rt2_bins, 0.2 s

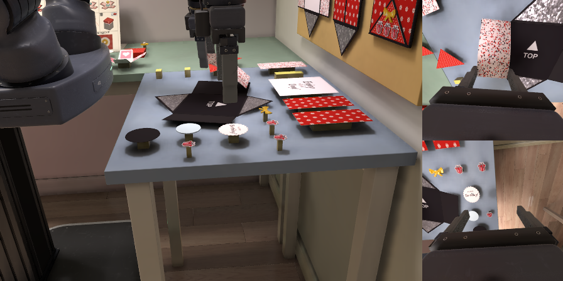R 449 -344 141, 0 0 -100, 0 -100 0, 110. L 436 52 96, 6 17 -98, -30 -94 -18, 67. Camera 399 -920 313, 3 90 -43, 100 -6 -4

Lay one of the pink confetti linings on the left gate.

0 128 128 128 128 128 128 0 126 131 119 128 128 128 120
